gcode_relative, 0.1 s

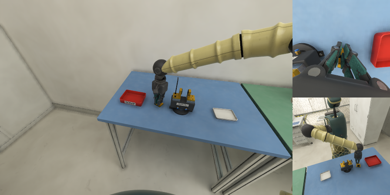R 718 -13 55, 2 -1 -100, 57 82 0, 8. Base. Camera 136 9 549, 77 8 -63, 10 -99 0

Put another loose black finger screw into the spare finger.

G91 G1 X0.2 Y-0.3 Z-4.6 A0.0 B0.0 C0.0 S0.0
